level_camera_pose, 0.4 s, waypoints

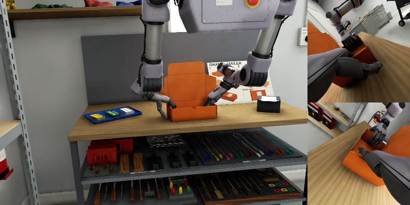R 332 389 1344, 4 100 0, -100 4 -7, 0, tips 56 104 74, 23 78 125, 5 77 130, -13 77 121, -40 102 103. L 61 390 1322, 25 97 3, -96 26 -11, 33, tips 77 -29 107, 23 -78 125, 5 -76 124, -14 -85 121, -39 -100 104. Base. Camera 1214, -1 23 97, 100 4 0
R583597586504600500400504493000t500500500i500500500m500500500r500500500l500500500 L515598580525597503404526489033t500500500i500500500m500500500r500500500l500500500 B500500500

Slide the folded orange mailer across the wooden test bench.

R584597586504600500400504494000t499501500m500495499r500497500l500500499 L517598581550586507415551488032i500501500l500499500
